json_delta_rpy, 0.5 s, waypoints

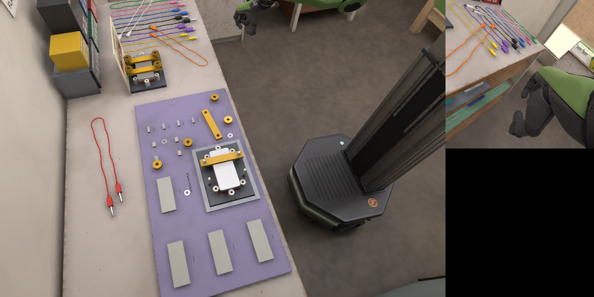R 503 -394 66, 3 10 -99, 43 -90 -8, 17, tips 17 24 106, 17 69 108, 6 43 74, -10 40 66. Base. Camera 777 477 728, -11 -50 -86, -98 21 1

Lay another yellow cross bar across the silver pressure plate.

{"arm": {"position": {"x": 60.8, "y": 105.9, "z": -7.5}, "rotation": {"roll": -2.9, "pitch": -1.8, "yaw": 33.4}, "thumb": {"thumb_x": -0.1, "thumb_y": 0.3, "thumb_z": 0.0}, "index": {"index_x": -0.4, "index_y": 0.0, "index_z": 0.0}, "middle": {"middle_x": 0.0, "middle_y": 0.0, "middle_z": 0.1}, "ring": {"ring_x": 0.0, "ring_y": 0.0, "ring_z": -0.3}}}
